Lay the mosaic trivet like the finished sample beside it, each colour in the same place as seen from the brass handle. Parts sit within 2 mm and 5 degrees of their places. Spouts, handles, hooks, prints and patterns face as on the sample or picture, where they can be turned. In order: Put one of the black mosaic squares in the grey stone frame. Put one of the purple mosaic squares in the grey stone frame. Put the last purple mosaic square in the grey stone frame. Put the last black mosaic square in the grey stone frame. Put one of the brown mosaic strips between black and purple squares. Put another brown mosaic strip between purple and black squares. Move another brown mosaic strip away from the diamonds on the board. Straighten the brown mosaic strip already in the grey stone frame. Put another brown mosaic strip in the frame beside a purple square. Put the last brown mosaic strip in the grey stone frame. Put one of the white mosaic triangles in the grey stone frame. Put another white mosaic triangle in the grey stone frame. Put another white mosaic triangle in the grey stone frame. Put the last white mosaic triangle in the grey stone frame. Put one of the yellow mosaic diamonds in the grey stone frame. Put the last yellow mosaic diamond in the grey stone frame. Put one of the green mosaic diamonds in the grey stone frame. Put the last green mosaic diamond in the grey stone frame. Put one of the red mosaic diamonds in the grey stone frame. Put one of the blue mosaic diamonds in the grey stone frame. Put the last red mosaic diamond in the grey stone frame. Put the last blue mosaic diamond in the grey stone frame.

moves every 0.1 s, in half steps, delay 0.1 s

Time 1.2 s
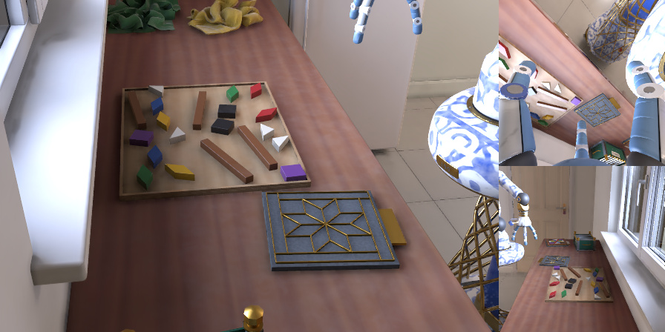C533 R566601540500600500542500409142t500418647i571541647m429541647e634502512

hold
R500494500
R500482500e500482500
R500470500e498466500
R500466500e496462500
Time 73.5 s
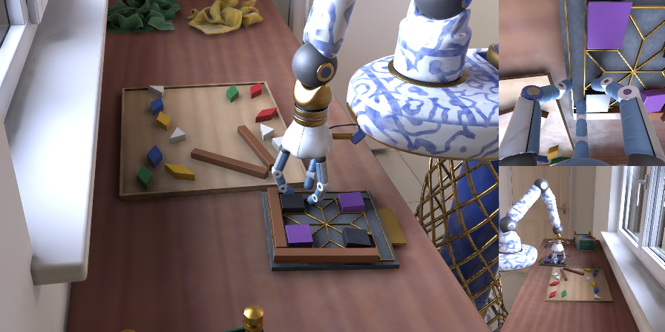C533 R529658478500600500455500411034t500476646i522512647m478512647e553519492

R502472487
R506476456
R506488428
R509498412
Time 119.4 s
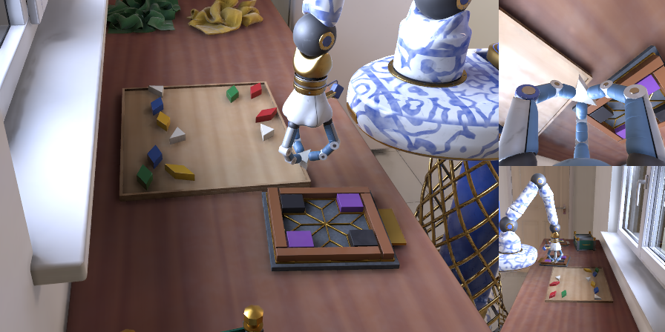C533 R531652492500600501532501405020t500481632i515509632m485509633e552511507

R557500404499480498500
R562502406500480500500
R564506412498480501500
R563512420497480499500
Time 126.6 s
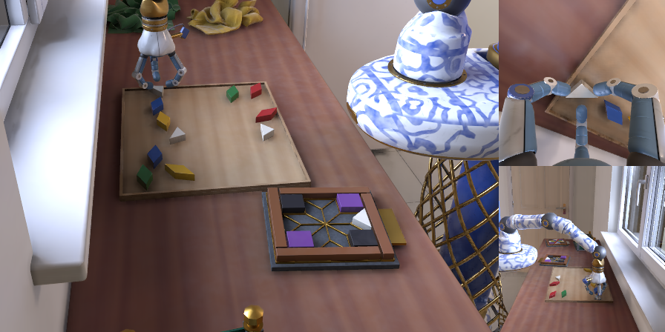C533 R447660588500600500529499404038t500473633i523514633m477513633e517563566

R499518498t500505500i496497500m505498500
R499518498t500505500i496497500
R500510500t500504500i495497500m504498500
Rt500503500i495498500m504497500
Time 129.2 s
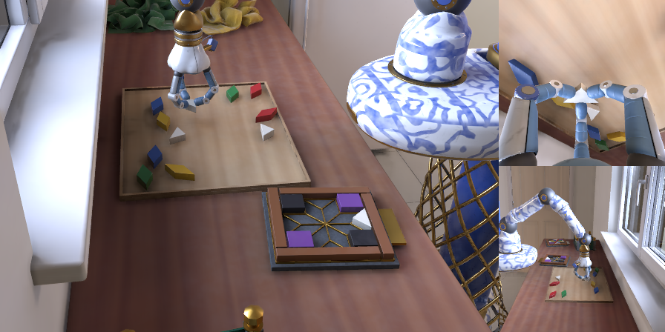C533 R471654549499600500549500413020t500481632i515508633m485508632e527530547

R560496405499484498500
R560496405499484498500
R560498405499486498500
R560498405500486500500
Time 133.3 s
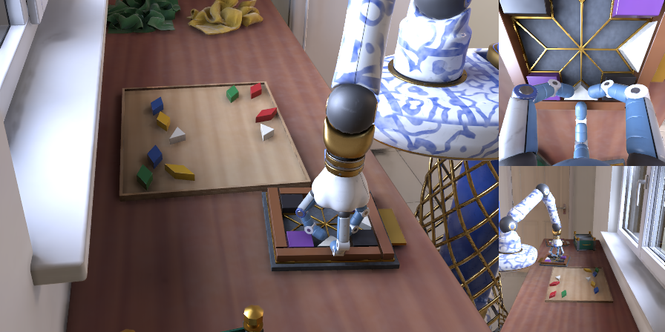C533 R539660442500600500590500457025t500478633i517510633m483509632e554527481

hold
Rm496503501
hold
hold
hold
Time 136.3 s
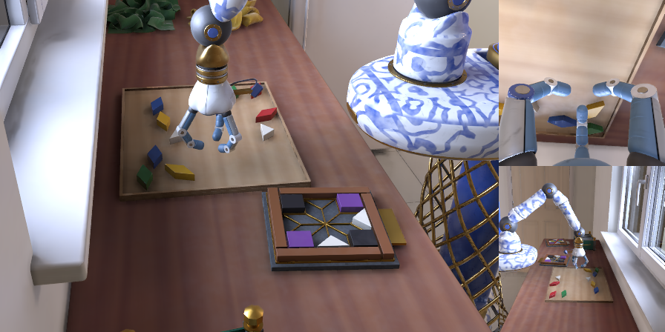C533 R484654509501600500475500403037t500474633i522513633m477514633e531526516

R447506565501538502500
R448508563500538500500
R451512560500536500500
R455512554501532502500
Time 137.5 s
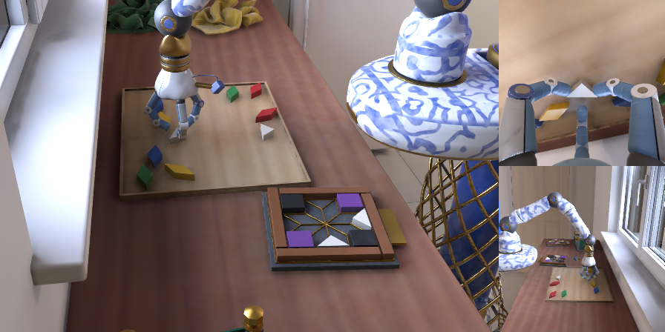C533 R465660532500600500433500426037t500474633i522513633m477514633e521538525

R499518498
R499518498i496497500m504497500
R502510499t500503500i495497500m504497500
Rt500503500i495497500m504497500
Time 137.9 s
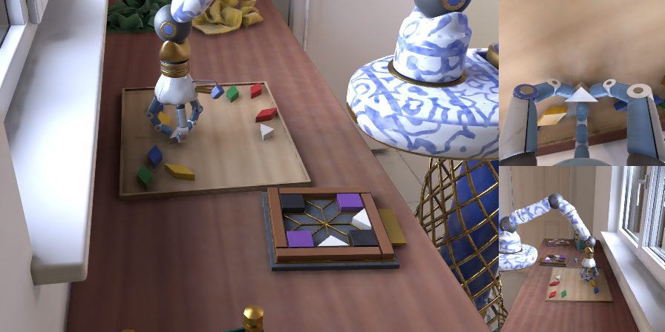C533 R465663532500600500433500426027t500478633i519511633m481511633e520540525

Rt500503500i495497500m505498500
Rt500504500i495497500m505498500
Rt500499500i499500500m501500500
Rt500501498i496498497m503498497
Rt500502498i495498496m504498497
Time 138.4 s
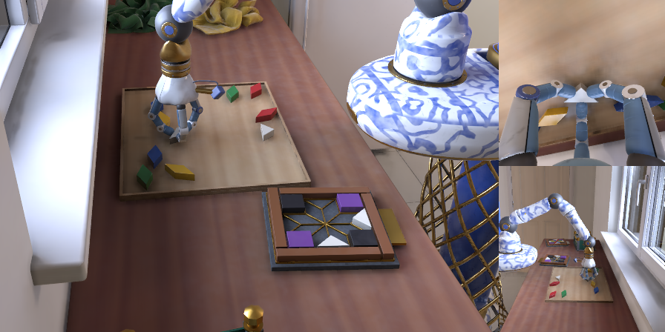C533 R465663532500600500433500426020t500481633i515508634m484509634e520540525

Ri496498497
Rt500502499
R500498500
R500488500
R502476499498502501500
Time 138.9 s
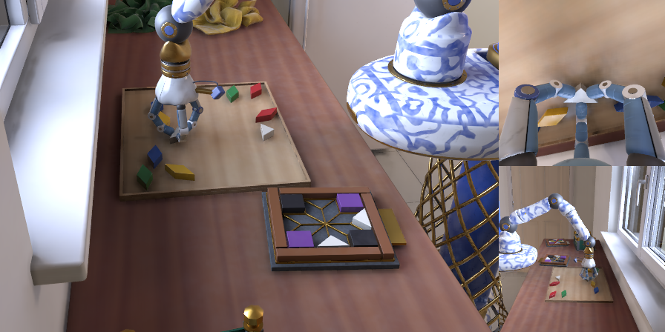C533 R465663532500600500433500426020t500481632i515508633m485508633e520540525

R507470495500504500500
R515470488500508500500
R532474472500518500500
R553480458499528498500
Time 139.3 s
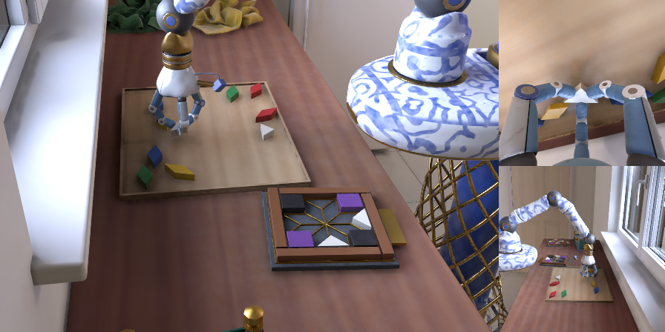C533 R467657531500600500431500428020t500481632i515508633m485508633e523535524

R566484447499534498500e538464451
R570488441499536498500e541464447
R570490441500536500500
R570492441499536498500
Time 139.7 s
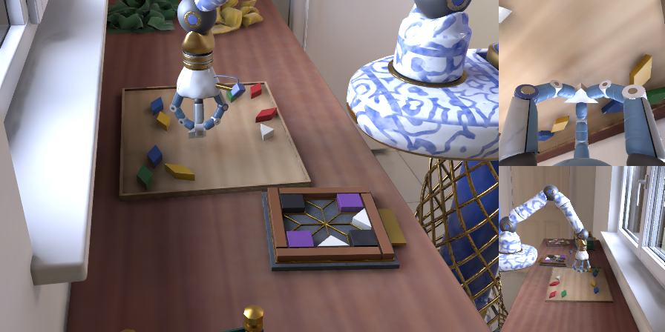C533 R479654520500600500416500446020t500481632i515508633m485508633e530527515

R572494441499536498500
R572496441499538498500
R573496442499538498500
R570498441499536498500
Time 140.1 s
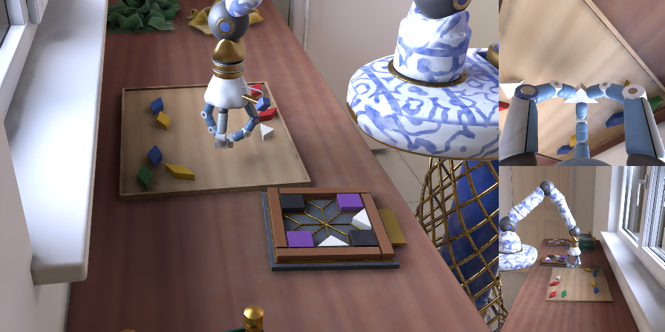C533 R494652508499600500405499470020t500481632i515508633m485508633e539521507

R572498441499536498500
R572500441499538498500
R573500442499538498500
R571502443499536498500
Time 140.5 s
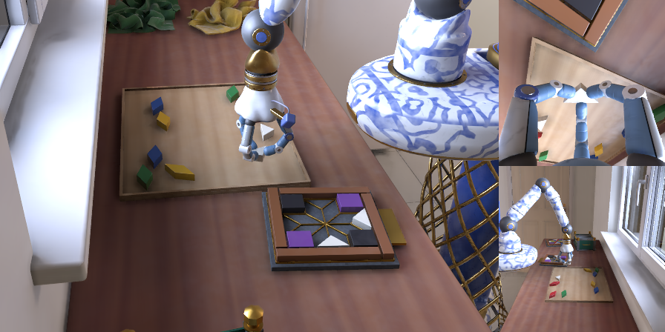C533 R509652496499600500400499497020t500481632i515508633m485508633e549518498

R572504441499536498500
R572506441499536498500
R569508444499536498500
R564510448499534498500e552506461
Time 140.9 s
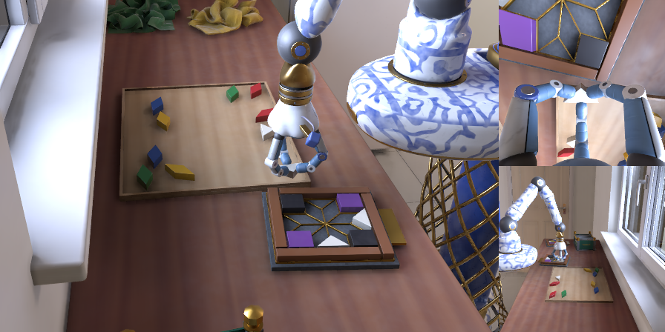C533 R524653484500600500403500524020t500481632i515508633m485508633e560516490

R553512458499528498500e543508466
R538512470499518498500e526508476
R520510484500510500500e508506487
R508506493500504500500
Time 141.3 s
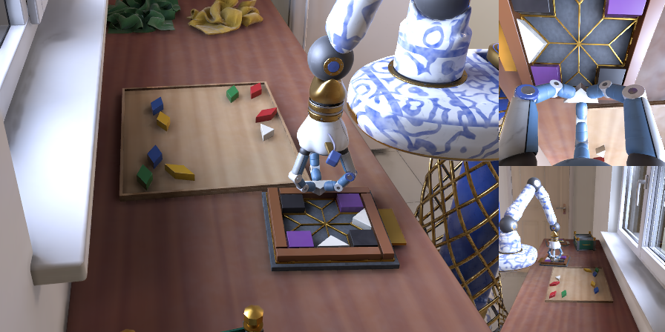C533 R535655475500600500410500543020t500481632i515508633m485508633e568518483

hold
R500500500
hold
hold
R498506501500498500500
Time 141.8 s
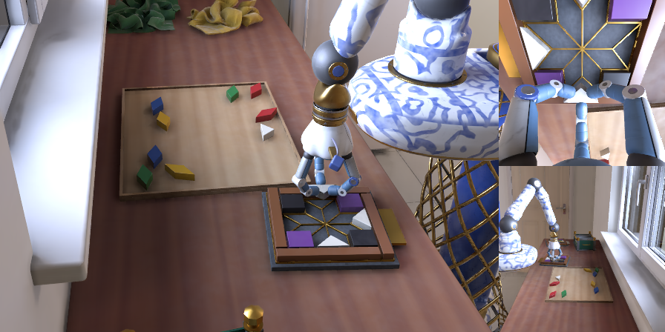C533 R536656474500600500411500545020t500481632i515508633m485508633e568518482

R496510501500496500500
R496516501
R499518503
R500514500
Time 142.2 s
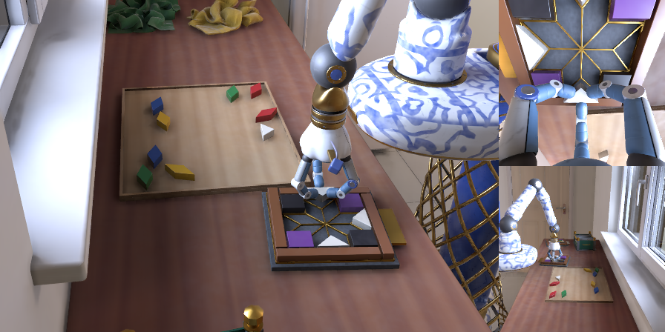C533 R536658474500600500410500543020t500481632i515508633m485508633e566520481

R500506500
hold
hold
Rm504500498
hold
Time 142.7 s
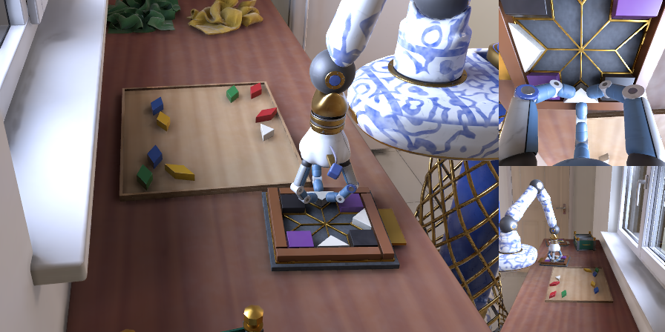C533 R536660474500600500410500543020t500481632i515508633m485508633e565521481

hold
Ri496498497
Rm503499499
hold
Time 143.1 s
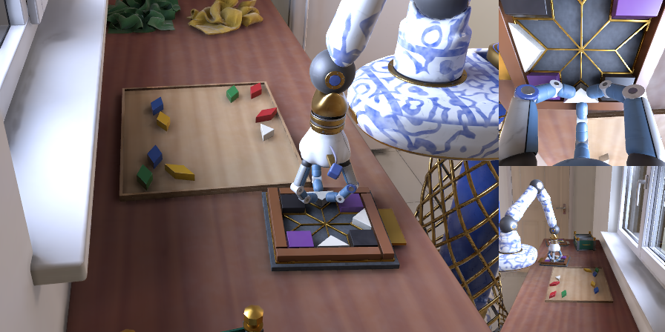C533 R536660474500600500410500543020t500481632i515508633m485509632e565521481

hold
Rt500501499i498499499m502500499
Rt500501500i500500501m501500500
Rt500499500i501501500m499501500
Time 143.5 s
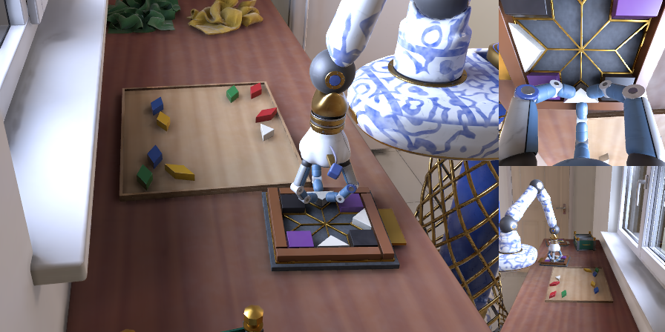C533 R536660474500600500410500543020t500481632i515508633m485509633e565521481

Rt500498500i502501500m498501500
Rt500497500i502501499m497501500
Rt500496500i503502500m497502500
Rt500494500i507504500m494504500
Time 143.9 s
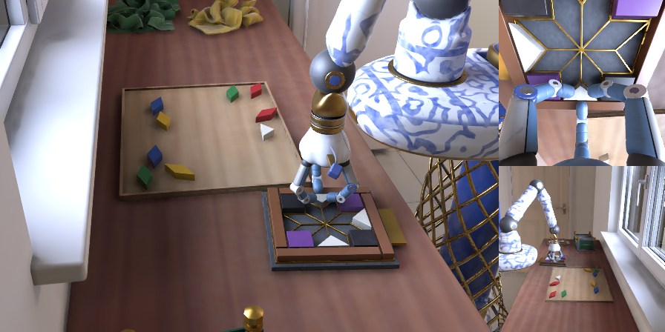C533 R536660474500600500410500543024t500479632i517509633m483509633e565521481

Rt500496500i506504500
hold
hold
hold
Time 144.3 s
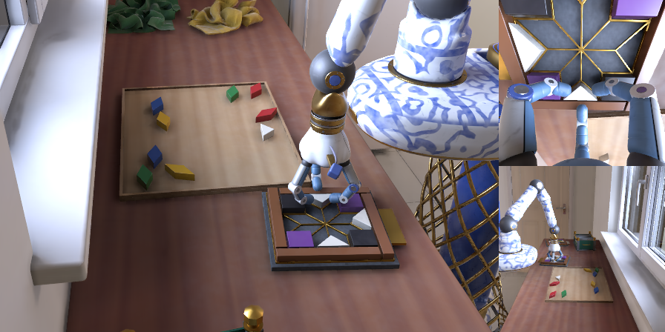C533 R536660474500600500410500543036t500474632i523512633m478513632e565521481

hold
R501496502
R499486504m499500500
R493476517500504500500
R485472541500510500500
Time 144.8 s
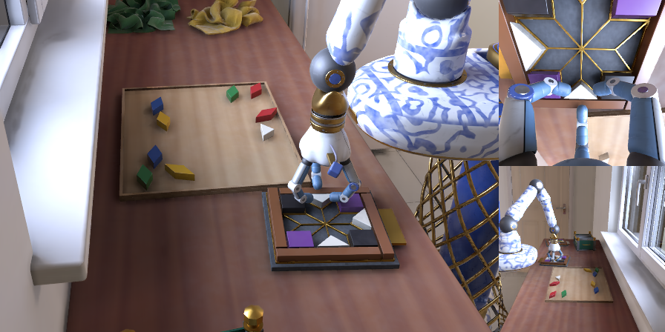C533 R536659475500600500410500543037t500474632i523513633m478513632e565520482

R475478568500516500500
R468484590500520500500
R465488599500522500500
R464492602500522500500
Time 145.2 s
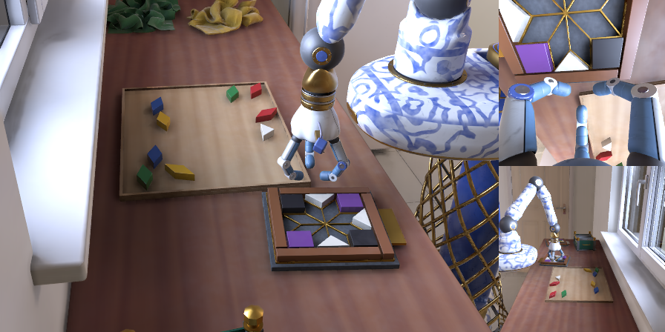C533 R531654487500600500415500552037t500474632i523513633m477513632e562515490

R463496604500524500500
R463502606502524499500
R463504604503522501500
R464508604501522502500
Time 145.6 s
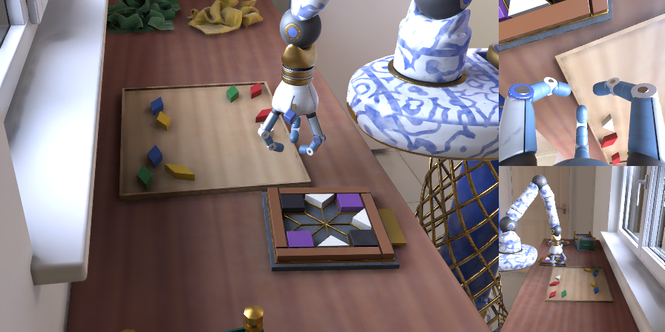C533 R524653509500600499425501566037t500474632i523513633m477513632e551514503

R464510602500524500500
R466514597502522499500e456520545
R473518580503518501500e460522537
R480522562501514502500e466522535
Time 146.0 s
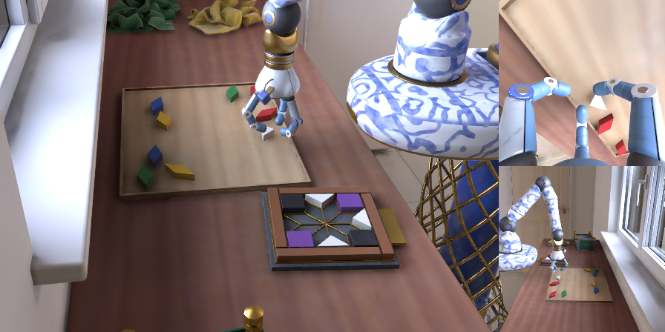C533 R517655530500600499437501577037t500474632i523513633m477513632e542516515

R488518538500508500500e475516526
R493510517
R499504503
hold
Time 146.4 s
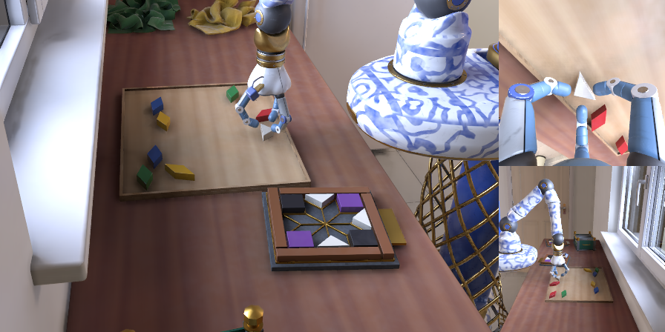C533 R514659539500600499442501581037t500474632i523513633m477513632e536520521

hold
R500510500t500503500i497499499m502499500
R500518500t500505500i495498499m504498500
R500516500501502502500
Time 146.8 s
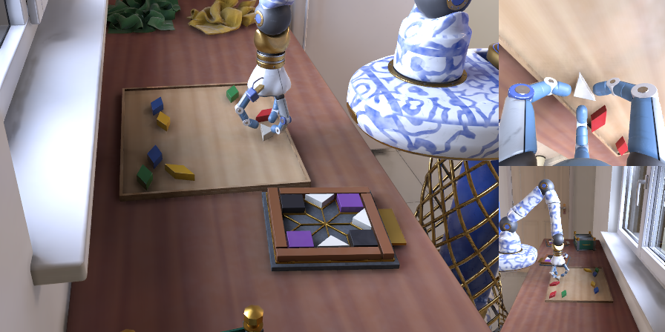C533 R514660539500600500442500581036t500474632i523513633m477513632e535520521

R502508499t500503500i496498500m504498500
Rt500503500i496498500m504498500
R500502500i496498500m504498500
Rt500503500i496497500m504498500
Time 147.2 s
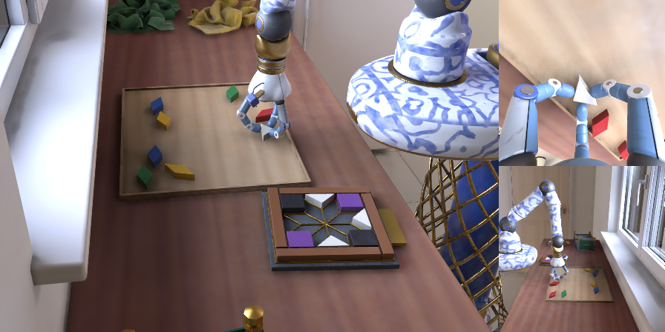C533 R515662539500600500443500582027t500479632i518511632m481511632e534521523

Rt500503500i496497500m504497500
R500498500t500504500i501500500m499500500
Rt500500499i498499498m502499498
Rt500501498i496498497m504498497
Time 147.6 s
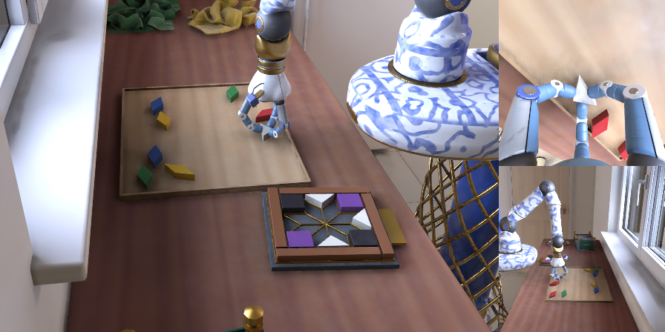C533 R514662539500600500443500582020t500482633i515509633m484509633e534521523

hold
R500498500t500503498m505498498
R500488500t500503499
R502478499
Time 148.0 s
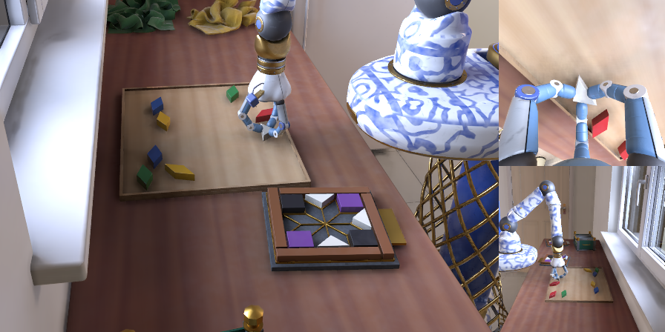C533 R514662539500600500443500582020t500481632i515508632m484509632e534521523

R502472493
R502470482
R505472454499500498500
R508476425
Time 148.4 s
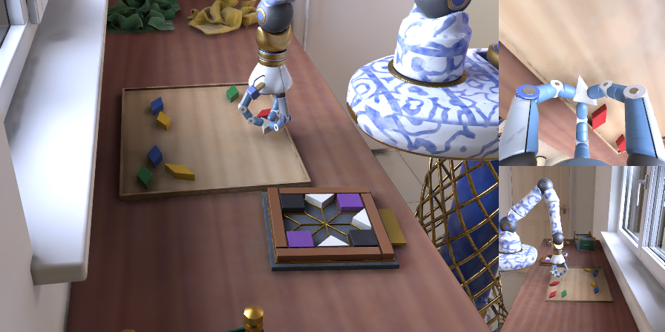C533 R515657537499600500443500582020t500482633i515508632m485509633e538518519

R510482403
R510486395
R511490394499502498500
R511492394
